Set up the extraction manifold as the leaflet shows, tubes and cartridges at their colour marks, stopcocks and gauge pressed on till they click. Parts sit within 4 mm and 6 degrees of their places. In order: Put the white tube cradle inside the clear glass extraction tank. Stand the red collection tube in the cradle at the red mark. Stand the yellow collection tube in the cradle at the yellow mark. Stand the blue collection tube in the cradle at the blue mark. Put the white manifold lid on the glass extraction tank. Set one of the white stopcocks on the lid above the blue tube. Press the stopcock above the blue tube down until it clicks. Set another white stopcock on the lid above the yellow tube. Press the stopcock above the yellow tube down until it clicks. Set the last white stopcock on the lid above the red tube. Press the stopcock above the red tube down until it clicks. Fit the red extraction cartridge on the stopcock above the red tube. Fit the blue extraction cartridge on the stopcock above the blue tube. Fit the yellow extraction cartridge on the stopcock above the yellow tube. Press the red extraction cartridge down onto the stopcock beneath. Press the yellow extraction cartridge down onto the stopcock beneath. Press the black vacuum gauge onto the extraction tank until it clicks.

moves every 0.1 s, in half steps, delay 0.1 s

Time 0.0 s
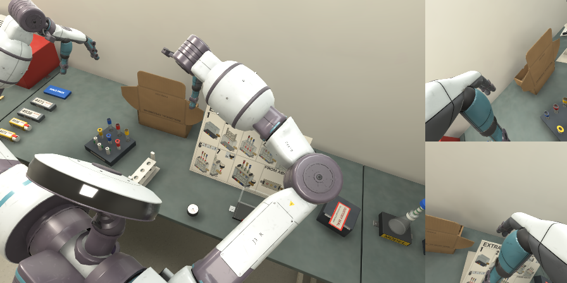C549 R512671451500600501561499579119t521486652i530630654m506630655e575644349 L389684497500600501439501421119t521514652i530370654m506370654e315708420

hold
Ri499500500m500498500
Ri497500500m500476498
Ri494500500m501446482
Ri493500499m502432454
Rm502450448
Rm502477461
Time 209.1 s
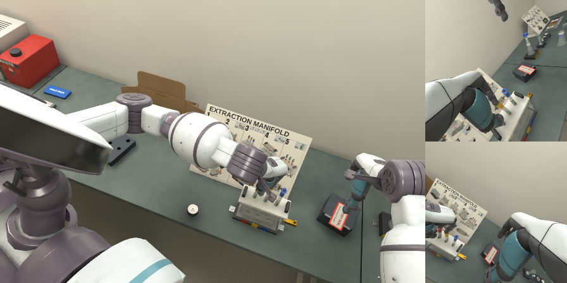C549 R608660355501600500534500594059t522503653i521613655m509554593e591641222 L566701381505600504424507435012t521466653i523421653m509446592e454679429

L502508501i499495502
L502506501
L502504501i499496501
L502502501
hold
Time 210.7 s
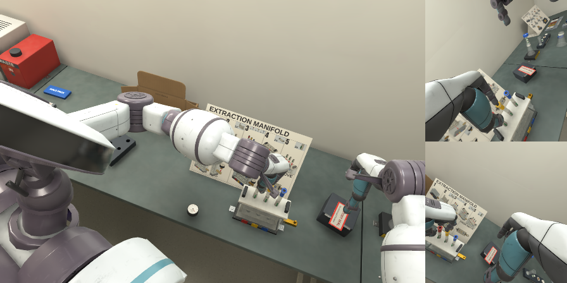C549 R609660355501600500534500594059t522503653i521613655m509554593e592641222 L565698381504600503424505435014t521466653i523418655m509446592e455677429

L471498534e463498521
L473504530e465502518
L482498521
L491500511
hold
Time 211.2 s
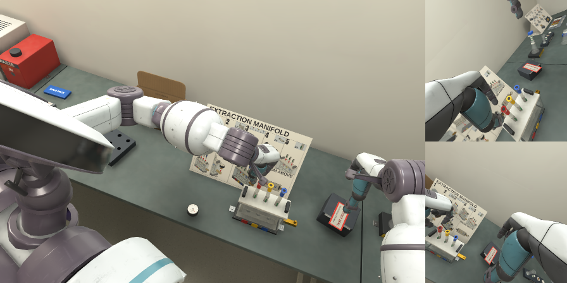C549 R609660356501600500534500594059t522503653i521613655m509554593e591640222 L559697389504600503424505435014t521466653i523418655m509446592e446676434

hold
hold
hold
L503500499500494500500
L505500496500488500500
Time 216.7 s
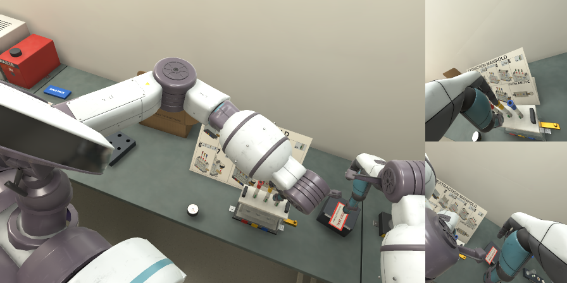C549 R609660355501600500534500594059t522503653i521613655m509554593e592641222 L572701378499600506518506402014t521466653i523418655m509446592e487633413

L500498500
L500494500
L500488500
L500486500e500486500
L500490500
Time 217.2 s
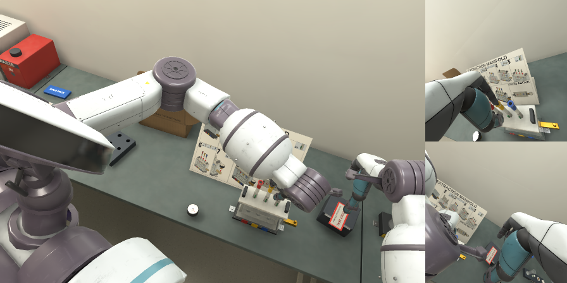C549 R609660355501600500534500594059t522503653i521613655m509554593e591640222 L572699378499600505518505402014t521466653i523418655m509446592e487633414

hold
hold
hold
L491496499
L479492499e492486509
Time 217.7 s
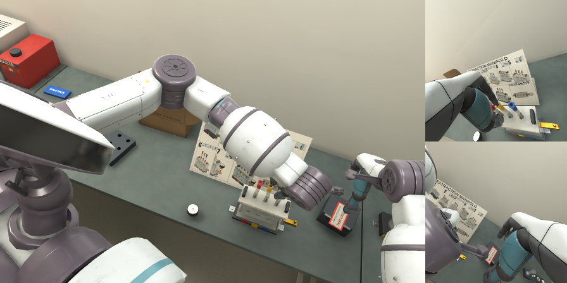C549 R609660355501600500534500594059t522503653i521613655m509554593e591640222 L572698378499600505518505402014t521466653i523418655m509446592e487631414

L464494493e486480515
L453498491e484480518
L452500493e484486518
L458500495e486488515
L468498494e489488510
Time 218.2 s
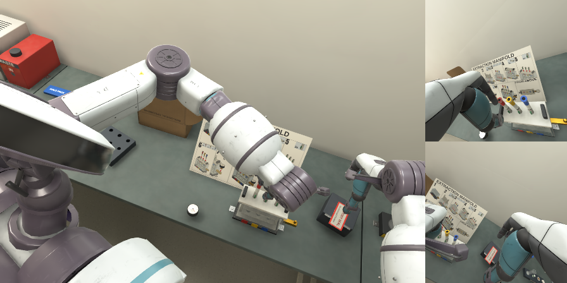C549 R609660355501600500534500594059t522503653i521613655m509554593e592641222 L561697376500600505518505402014t521466653i523418655m509446592e483627418

L477502495e490494508
L488502497
hold
hold
hold
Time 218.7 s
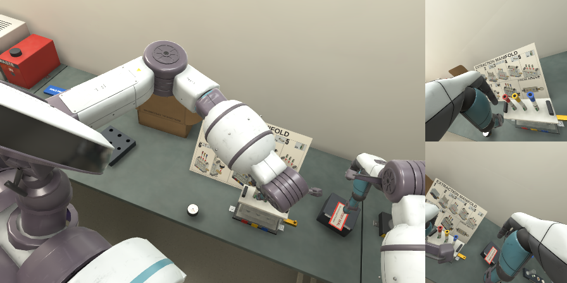C549 R609660355501600500534500594059t522503653i521613655m509554593e591640222 L557697375500600505518505402014t521466653i523418655m509446592e480625420

hold
L486512503500504500500t500503500i500497500e494482506
L470524507500508500500t500507500i499493500e486464510
L452534512499516502500t500510500i499490500e475448517
L441540514499524502500t500511500i499489500e461452527
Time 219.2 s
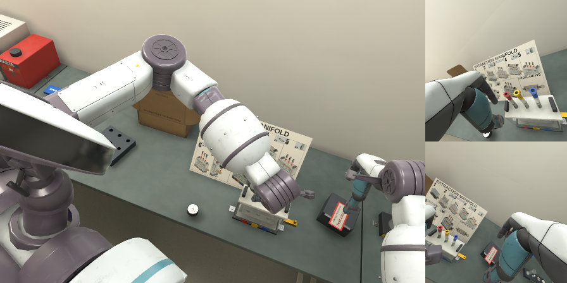C549 R609660355500600500534500594059t522503653i521613655m509554593e592641222 L553701376500600505513505401020t521470653i522414655m509446592e479622421

L434548514497530501500t500509500i499492500e453484536
L434550514497532501500e449502543
L438550515497534501500
L444546514497534501500e444524543
L446544510499534502500e442526542
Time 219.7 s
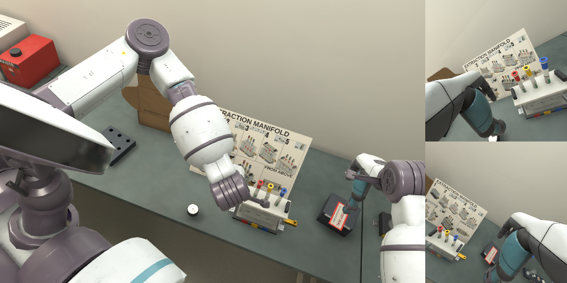C549 R609660356501600500534500594059t522503653i521613655m509554593e592641222 L536714379501600504484504401035t521480653i521404655m509446592e467617431

L444546509499534502500e446518536
L443546511497534501500e441508536
L442544513497534501500e440506535
L441544514498534499500e436506533
L438548515499532502500e437510531
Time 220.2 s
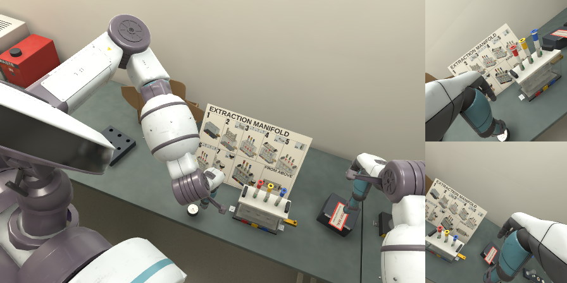C549 R609660355501600500534500594059t522503653i521613655m509554593e591641222 L521726382501600503453503412035t521480653i521404655m509446592e451621440

L438548515499530502500e437510528
L441550510497526501500
L457546508498520499500e442540524
L472546506500514500500e448558521
L486538503e463558514
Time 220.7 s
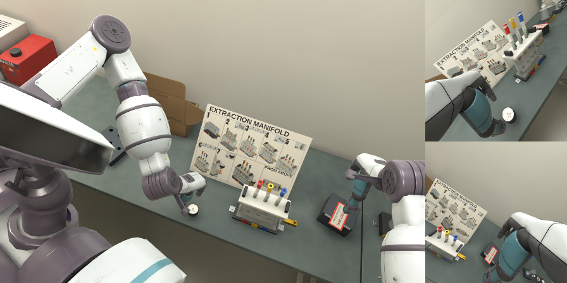C549 R609660355501600500534500594059t522503653i521613655m509554593e591641222 L507739385502600502433503426035t521480653i521404655m509446592e435627447

L497526501e478544508
L500514500e489526502
hold
hold
hold
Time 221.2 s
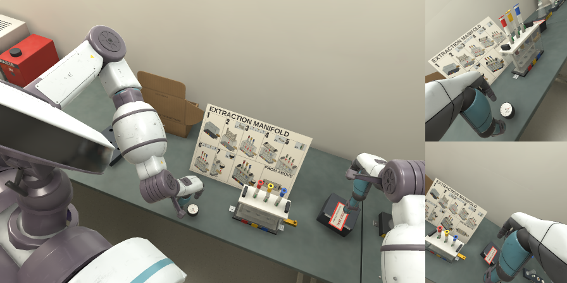C549 R609660355501600500534500594059t522503653i521613655m509554593e591640222 L506744386502600502432503427035t521480653i521404655m509446592e429636449

L500502500
hold
hold
hold
L510512495500496500500
L520528491498492499500
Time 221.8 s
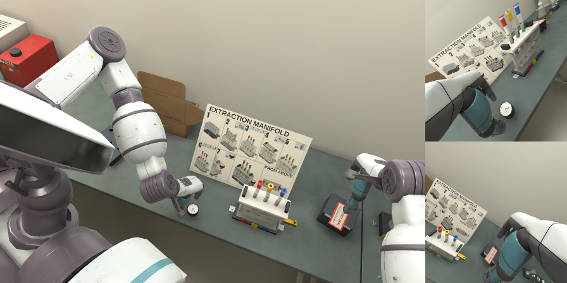C549 R609660355501600500534500594059t522503653i521613655m509554593e591640222 L506744386502600502432503427035t521480653i521404655m509446592e430637449

L519538493500492500500e528536490
L514540497500494500500e524530489
L507534497e514524493
L501524498
L498512499
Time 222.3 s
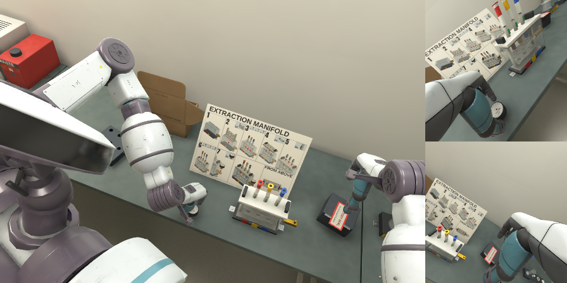C549 R609660355501600500534500594059t522503653i521613655m509554593e592640222 L510753384501600502436502423035t521480653i521404655m509446592e436645447

hold
hold
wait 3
Lt500496500i500503500
Lt500493500i501506500
hold
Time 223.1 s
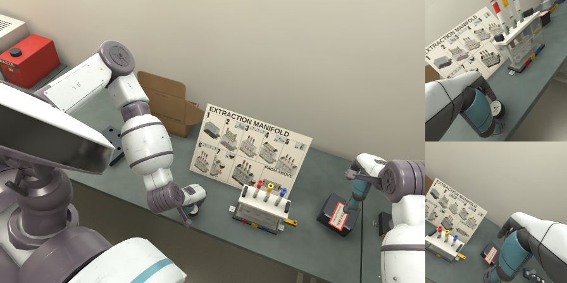C549 R609660355501600500534500594059t522503653i521613655m509554593e591641222 L509754384502600502436502423035t521480653i521404655m509446592e436646447

Lt500495500i501506500
Lt500496500i501506500
Li500506500
Lt500501500i500502500
Lt501488497i502513497m500500499
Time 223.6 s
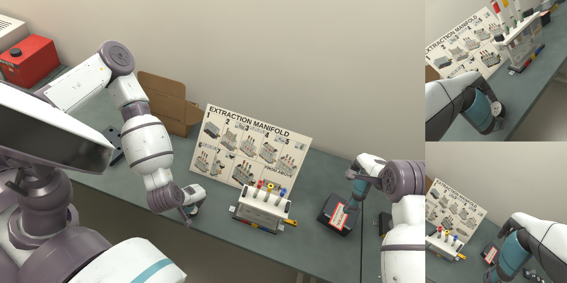C549 R609660355501600500534500594059t522503653i521613655m509554593e591641222 L509754384502600502436502423024t521473653i523412655m509446592e436646447

Lt502474493i504525492m500501496
Lt503464489i505534488
Lm500500496
Lt504465489i506533489m500500496
Lm500500496
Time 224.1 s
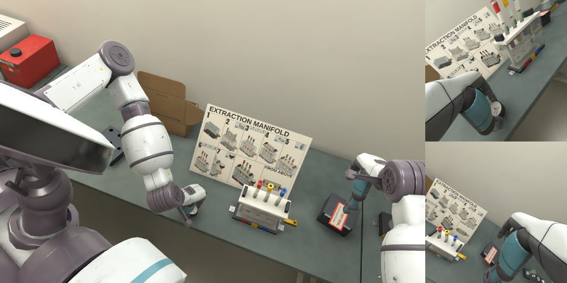C549 R609660355501600500534500594059t522503653i521613655m509554593e591641222 L509755384502600502436502423021t521472653i522415654m509446588e436646447

Lm500500496
hold
Li503534488m500500496
hold
L502496501
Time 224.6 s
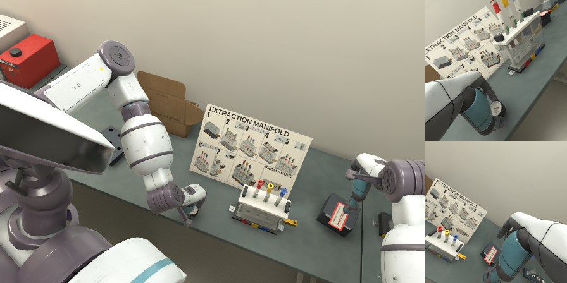C549 R609660355501600500534500594059t522503653i521613655m509554593e591641222 L509754384502600502436502423020t521471653i524414655m509446583e436646447

L504482500m500499498
L510468495
L535466482e535480489
L562470466m500499499e565486477
L581472455e578494467
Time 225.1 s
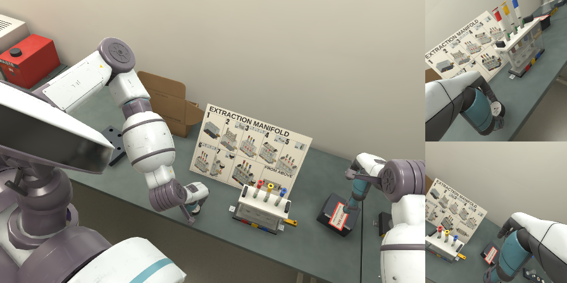C549 R609660356501600500534500594059t522503653i521613655m509554593e592641222 L513749383502600502436503423021t521471653i522414655m509445580e438643446

L589474450e583498460
L588474447e571522460
L585474445e558542461
L582470446e563528457
L582468446e571504453
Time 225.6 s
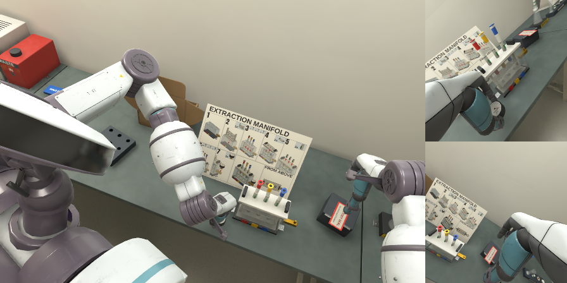C549 R609660355501600500534500594059t522503653i521613655m509554593e592641222 L536742369501600502436502423021t521471653i522414655m509444579e458647436

L585466445501500498500e570494450
L586462448e567490448
L585460452e561488449
L585460460e551510454
L591458473e532550461
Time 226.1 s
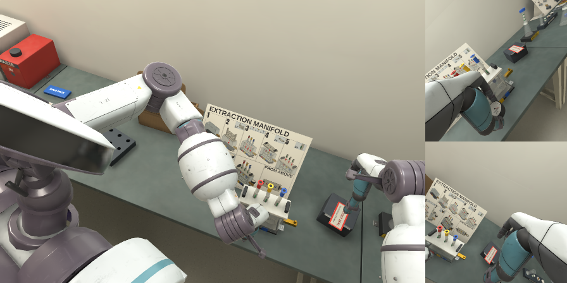C549 R609660355501600500534500594059t522503653i521613655m509554593e592640222 L559732355501600502436502423021t521471653i522414655m509444579e477646423

L594460487e519578462
L596464509e511582464
L592474531e509558470
L586488551e509522482
L580494563e511496490
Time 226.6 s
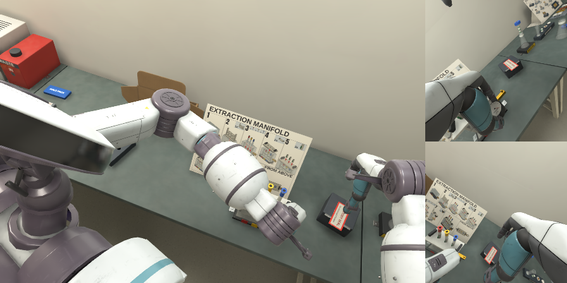C549 R609660355501600500534500594059t522503653i521613655m509554593e592641222 L584723355500600501436501423021t521471653i522414655m509444579e483661412

L568506568e507492497
L556516564e502498497
L538526548e499508497
L520534527e497516498
L505538510e495528497
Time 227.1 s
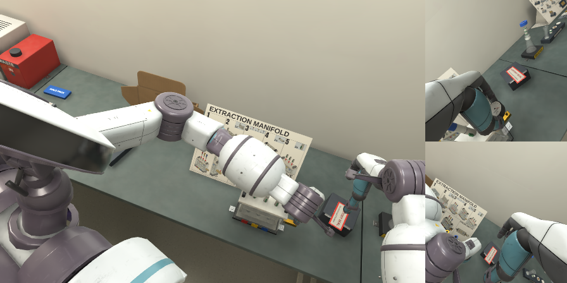C549 R609660356501600500534500594059t522503653i521613655m509554593e591640222 L601725370500600501436501423021t521471653i522414655m509444579e486661410

L501526503e493528496
L499516502e494520498
hold
hold
hold
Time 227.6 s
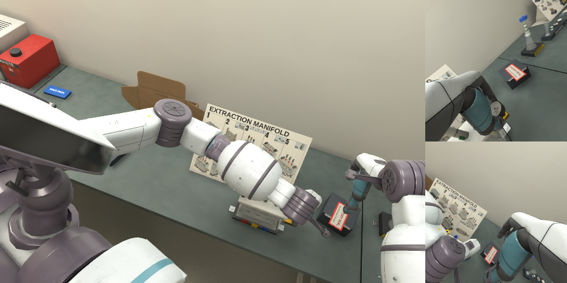C549 R609660355501600500534500594059t522503653i521613655m509554593e592641222 L602731372501600502436502423021t521471653i522414655m509444579e485666409

hold
L502504504500498500500
L505508508
L505510508502498501500
L504508505502498501500
L502508501
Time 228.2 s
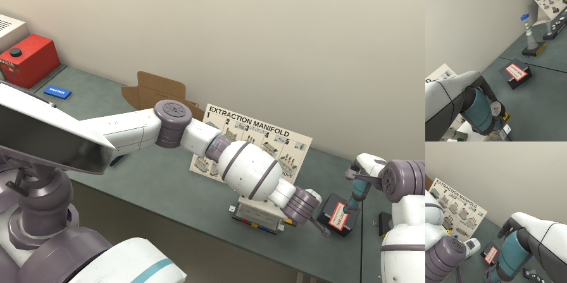C549 R609660355501600500534500594059t522503653i521613655m509554593e592641222 L603733373501600502437502422021t521471653i522414655m509444579e485667408

L500512500
L500514500
L500512500
L501508503
hold
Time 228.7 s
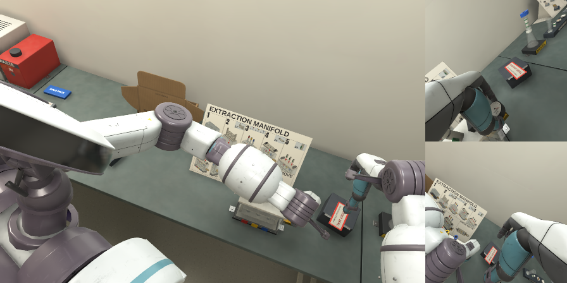C549 R609660355501600500534500594059t522503653i521613655m509554593e592641222 L603735373501600502438502422021t521471653i522415655m509444579e485668407

hold
hold
hold
L501508503
L501516503e495522492
L502516501e495530490
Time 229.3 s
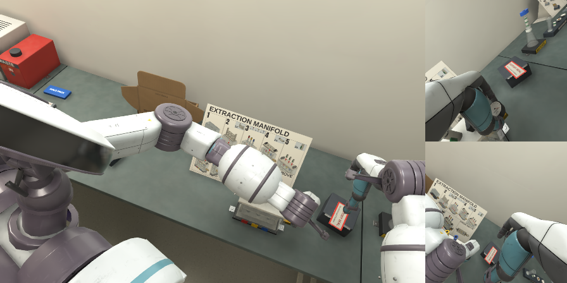C549 R609660355501600500534500594059t522503653i521613655m509554593e592641222 L603737373501600502438502422021t521471653i522415654m509444579e485669407

L501514503e494528491
L501518503t506466489
L501520503
L501522503
Lt504466489
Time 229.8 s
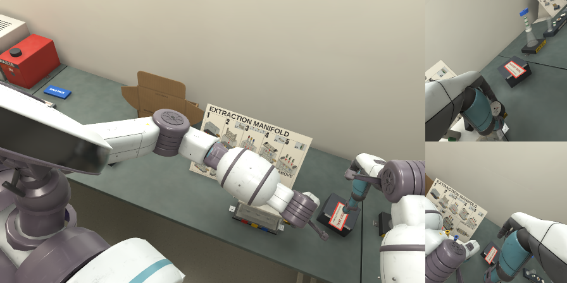C549 R608660355501600500534500594059t522503653i521613655m509554593e591640222 L603737373501600502438502422021t521471653i522415654m509444579e484674405

hold
L501520503
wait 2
L501524503t504462488i507538486
L501528503t504461487i507539485
L500532504
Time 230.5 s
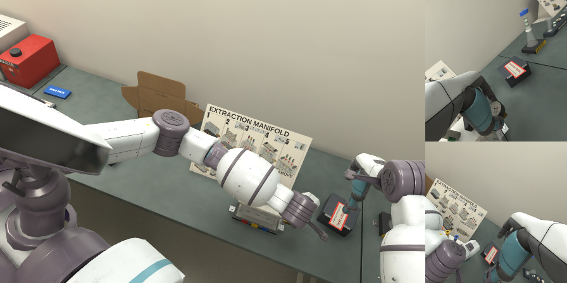C549 R608660355501600500534500594059t522503653i521613655m509554593e591640222 L603737373501600503438503422021t521471653i522415654m509444579e484674405

L500532504t505461487
L501534503
hold
hold
L501524503
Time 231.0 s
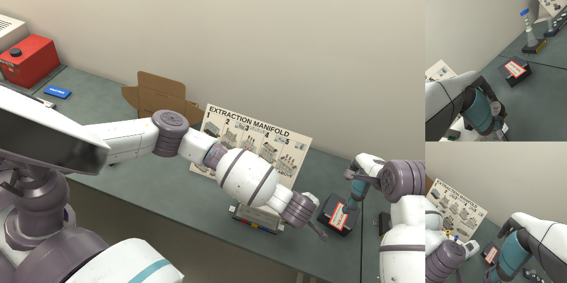C549 R608659355501600500534500594059t522503653i521613655m509554593e591640222 L603738373501600502438503422021t521471652i524415655m509444579e484674405

L501514503
L501504503
L501496503
L502496501
L502496501
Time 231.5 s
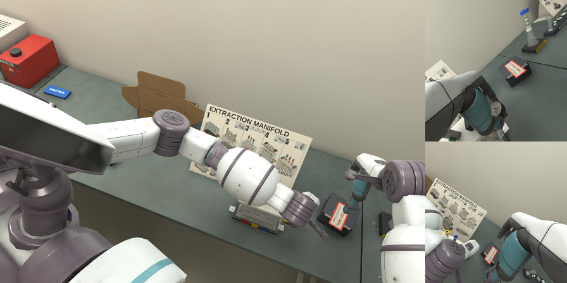C549 R609660355501600500534500594059t522503653i521613655m509554593e592641222 L603737373500600502438502422021t521471653i524415655m509444579e484674406

hold
hold
L500500500500500500500
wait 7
Lt504462488i505537486
Lt502481496i502518495
Lt501500500i501500500
Lt501500500i501500500
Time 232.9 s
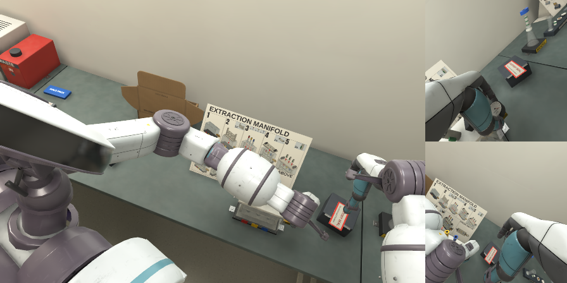C549 R609660355501600500534500594059t522503653i521613655m509554593e591640222 L603737373500600502438502422022t521472653i524415655m509444579e484674405

Lt500500499i500499500
Lt500500499
Lt500501500i500499500
Lt500504500i500495500m500500501
Lt500507500i498490499m500501507
Lt500505500i497492499m500500507
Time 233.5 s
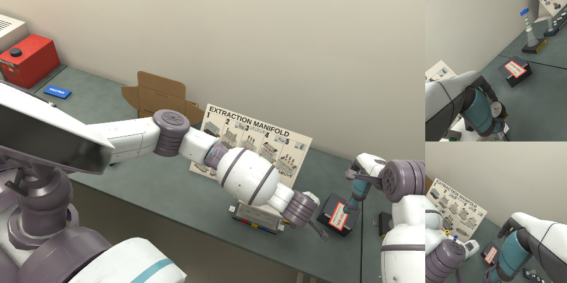C549 R609660355501600500534500594059t522503653i521613655m509554593e591640222 L603737373500600502438502422029t521476653i524410655m509444579e484674405

Li498496500m500500507
Lt500500501i499500500m499500507
Lm499501506
Lm500501505
Lt500499500
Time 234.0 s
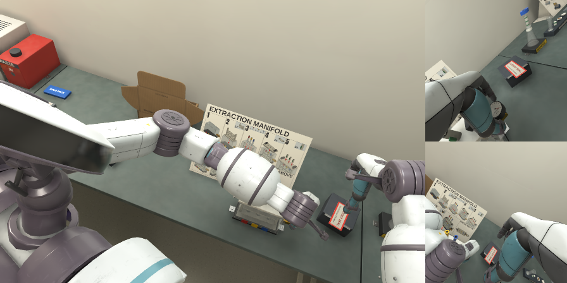C549 R609660355501600500534500594059t522503653i521613655m509554593e591640222 L603737373500600502438502422035t521480653i522405654m508446591e484674405

hold
hold
R514500490 L500484500
R528500478 L500464500t500501500
R543500466 L499446494
R553502458 L497438486e507468507
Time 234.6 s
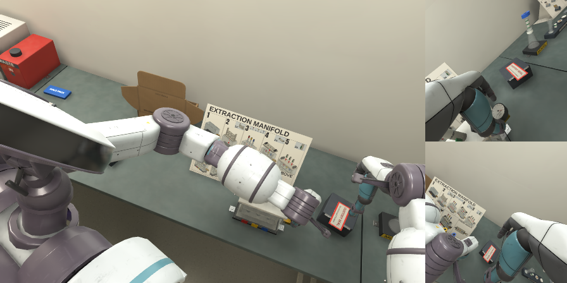C549 R613660352501600500534500594059t522503653i521613655m509554593e591640220 L603732373501600502438502422034t521479653i522405654m509446593e484673406

R564502448 L492430476e511464505
R569502444 L488426466e513466501
R566502449 L488432466e513470499
R557500456 L491440470e516456501
R547500464 L492450478e514442504
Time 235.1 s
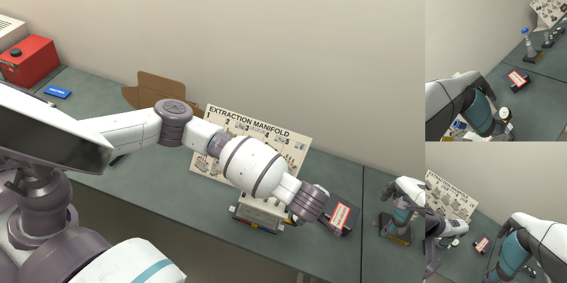C549 R630660339500600500534500594059t522503653i521613655m509554593e587636212 L600713366501600502438503422034t521480653i522405654m509446593e486664407

R538502470 L493460481e511454502
R528500478 L494468487
R520502484 L497480491
R512500493
hold
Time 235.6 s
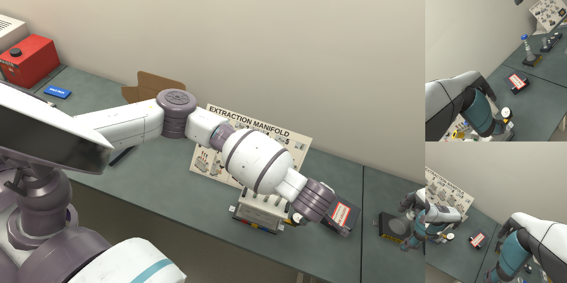C549 R639660333500600500534500594059t522503653i521613655m509554593e585634208 L599704362501600502438502422034t521480653i522405654m509446593e489655408

L500500500
hold
hold
hold
hold
